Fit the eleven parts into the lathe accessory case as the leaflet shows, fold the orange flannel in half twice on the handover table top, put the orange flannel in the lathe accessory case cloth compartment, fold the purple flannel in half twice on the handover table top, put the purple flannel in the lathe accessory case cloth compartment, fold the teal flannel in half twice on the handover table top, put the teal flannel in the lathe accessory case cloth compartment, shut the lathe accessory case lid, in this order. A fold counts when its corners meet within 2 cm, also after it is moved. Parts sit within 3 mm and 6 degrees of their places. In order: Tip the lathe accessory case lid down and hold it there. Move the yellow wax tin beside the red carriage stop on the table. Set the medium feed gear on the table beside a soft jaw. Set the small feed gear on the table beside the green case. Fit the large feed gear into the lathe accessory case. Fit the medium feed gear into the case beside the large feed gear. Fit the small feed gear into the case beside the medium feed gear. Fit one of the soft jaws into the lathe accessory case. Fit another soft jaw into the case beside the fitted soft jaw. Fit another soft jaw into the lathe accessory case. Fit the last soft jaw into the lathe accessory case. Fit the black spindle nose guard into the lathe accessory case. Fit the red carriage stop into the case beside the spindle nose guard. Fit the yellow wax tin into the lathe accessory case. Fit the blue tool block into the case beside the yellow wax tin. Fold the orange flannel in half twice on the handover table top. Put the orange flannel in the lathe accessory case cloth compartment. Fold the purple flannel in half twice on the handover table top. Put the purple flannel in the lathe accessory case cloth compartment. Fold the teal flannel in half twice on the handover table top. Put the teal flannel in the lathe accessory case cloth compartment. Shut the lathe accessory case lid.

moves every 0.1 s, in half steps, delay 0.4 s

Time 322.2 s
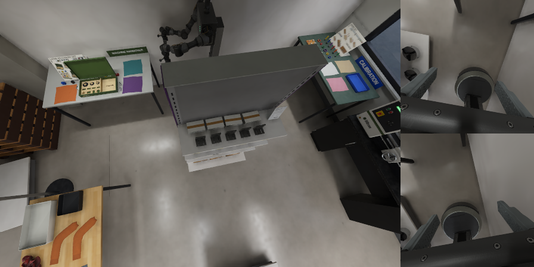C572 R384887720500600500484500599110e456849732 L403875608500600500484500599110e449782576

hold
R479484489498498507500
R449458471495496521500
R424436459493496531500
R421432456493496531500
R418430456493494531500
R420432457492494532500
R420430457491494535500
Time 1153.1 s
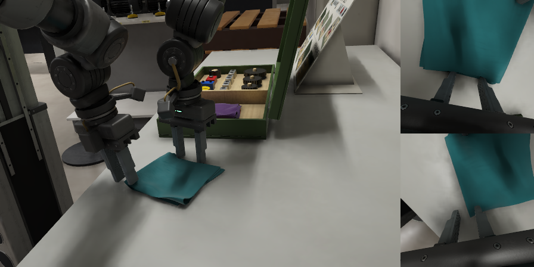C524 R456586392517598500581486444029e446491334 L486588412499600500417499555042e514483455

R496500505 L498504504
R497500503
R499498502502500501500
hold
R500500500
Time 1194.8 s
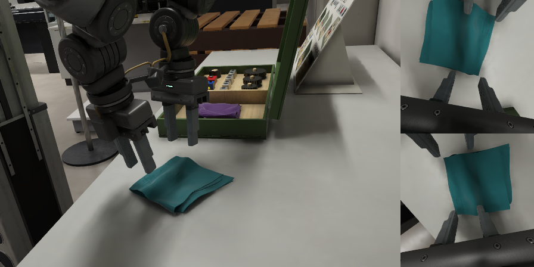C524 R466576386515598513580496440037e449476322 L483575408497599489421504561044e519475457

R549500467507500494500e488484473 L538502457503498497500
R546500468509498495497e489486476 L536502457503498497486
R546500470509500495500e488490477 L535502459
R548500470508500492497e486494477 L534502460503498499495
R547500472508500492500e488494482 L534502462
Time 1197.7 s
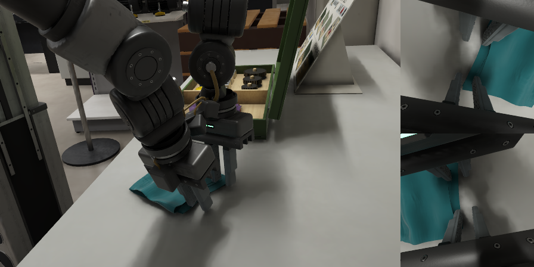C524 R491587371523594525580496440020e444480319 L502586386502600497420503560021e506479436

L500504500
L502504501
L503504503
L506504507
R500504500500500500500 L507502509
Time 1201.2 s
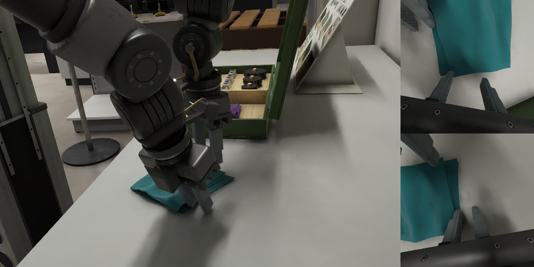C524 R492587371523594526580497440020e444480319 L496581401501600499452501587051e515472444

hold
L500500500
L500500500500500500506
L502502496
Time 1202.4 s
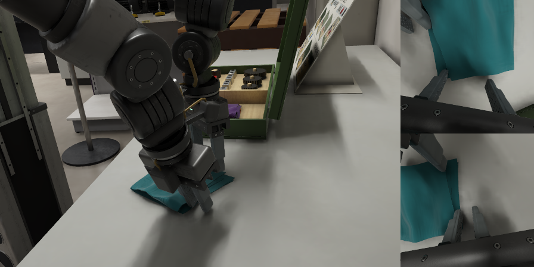C524 R492587371523594526580497440020e444480319 L495584400502600497453504588071e514474445

L501510498498498499500
L500508500498494499500
L499504497498490499500
L497502497500488500500e497500492
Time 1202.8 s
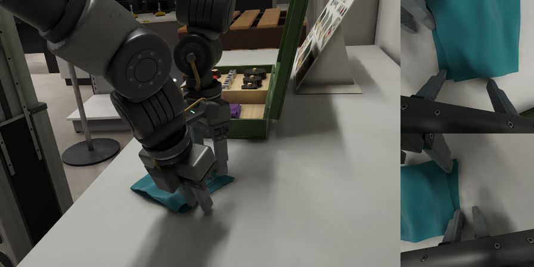C524 R492587371523594526580497440020e444480319 L496585399502600497452504587077e513475444

L497502497502488501500
L499504497504492502500
L498506499
L500506500502500501500
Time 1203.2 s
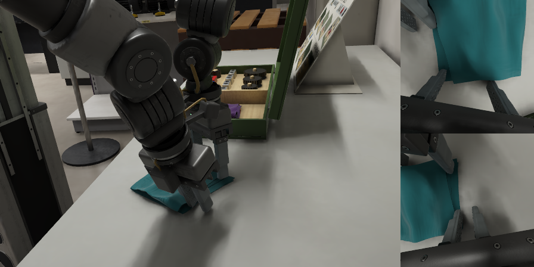C524 R492587371523594526580497440020e444480319 L496587399502600496448505585077e513476444

L500506500502502501500
hold
L500504500502500501500
hold
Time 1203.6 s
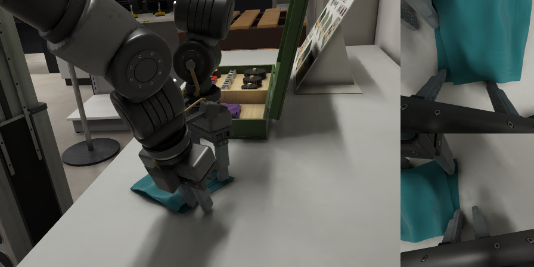C524 R492587371523594526580497440020e444480319 L496587398502600498444503582077e512477442

hold
hold
L502502501500496500500
L504502502500492500503
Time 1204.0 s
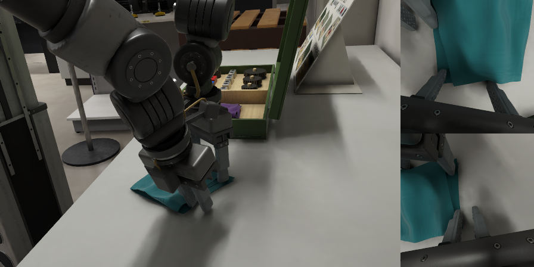C524 R492587371523594526580496440020e444480319 L496588398501600499444502583077e511477442

L506504502500490500500
L506502502500490500504
L506502502500488500500
L506504502500488500500
L507502503500488500500
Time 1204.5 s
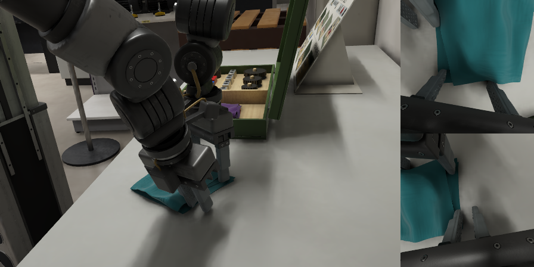C524 R492587371523594526580496440020e444480319 L496588398501600499441501581079e511477442

L508502501500490500503
L506504501500492500500
L504502500500494500500
hold
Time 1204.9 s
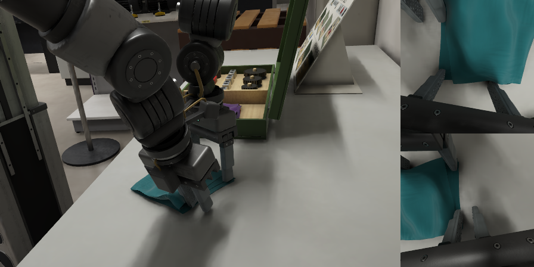C524 R492587371523594526580496440020e444480319 L497588398501600499435501576081e511478443

hold
hold
R500500500
R501496498
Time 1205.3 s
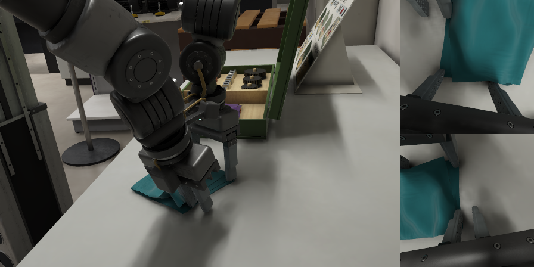C524 R492587371523594526580496440020e444480319 L498588399501600499431501573084e511478444

R506494496
R509490493
R509488493
R508486492e508484497
R505482493
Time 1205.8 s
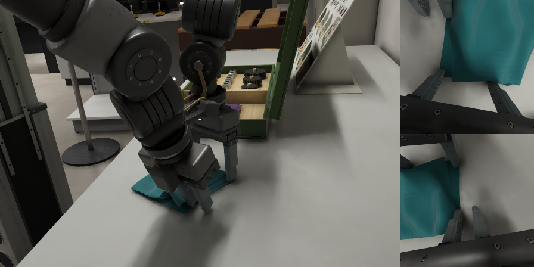C524 R492587371523594525580496440020e444480319 L498588399501600499431501572084e511478444

R501478494497500501503
R495478496 L500500500497500497500
R494474498497500503504 L500498500492500492496
R493474497 L501496503489500489500
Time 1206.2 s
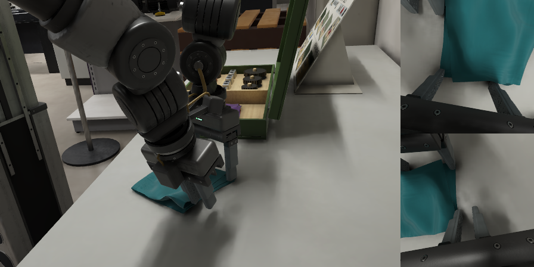C524 R493584369523594525580496441020e444478318 L498588399501600499431501572084e511478444

R494476498 L500496504489498489490
R496486498499500502500 L497498507491492492486
L493498510492486492480
L492500514495482496500
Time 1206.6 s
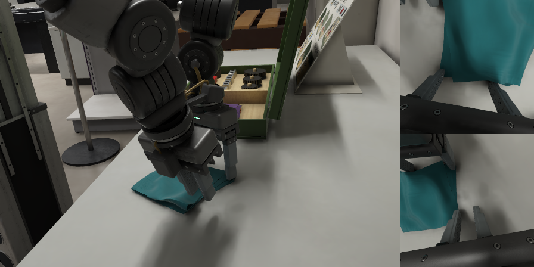C524 R492579368522595523580496440024e445474316 L498587399504600496431506572084e512478445

R500500500 L491502516499482497500
L495504511505488504500
L496506505509496510500
L500508500510500513500
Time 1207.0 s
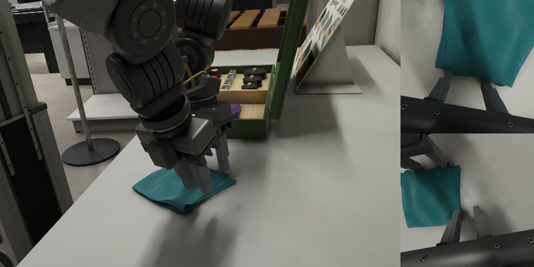C524 R492577368521595523580496440024e445471315 L497587401510599491427514567054e514479449

L500506500510500513500
L500504500
L500504500503500503500
L500502500500500500497
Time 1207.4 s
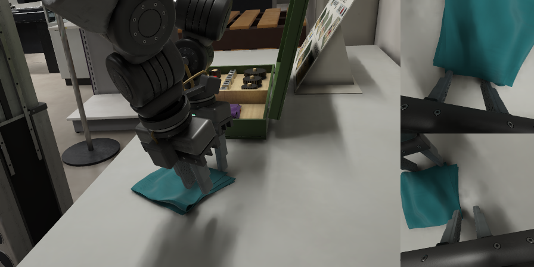C524 R492577368521595523580496440024e445471315 L496587402507600495422508562054e513480450

L500502500500500500490
L500502500500500500490
L500502500500500500509
hold
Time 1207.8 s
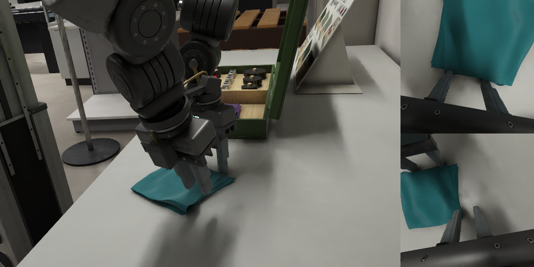C524 R492577368521595523580496440024e445471315 L496588402501600499422502562054e513480448

hold
hold
hold
L501502498500502500503
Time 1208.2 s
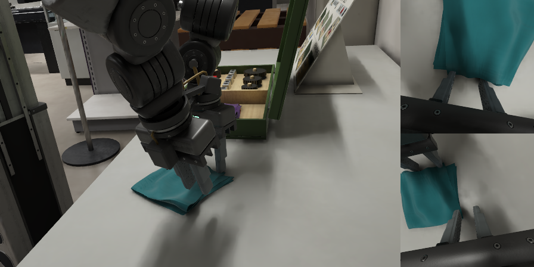C524 R492577368521595523580497440024e445471315 L496588402501600499422502562052e513480448

L502502496500504500507
L503502497501506498500
L503502497501506498504
L504502495500506500500
L502502494500506500505
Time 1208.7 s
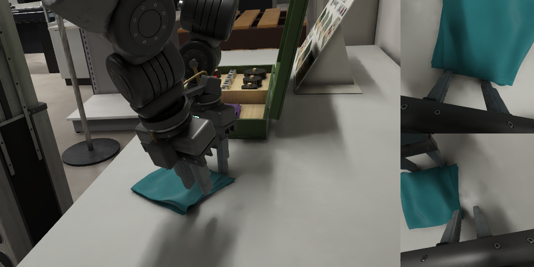C524 R492577368521595523580496440024e445471315 L496588402501600499422502562060e513480448

L504502495500506500500
L502502494500506500503
L502502494
L502502494500504500500
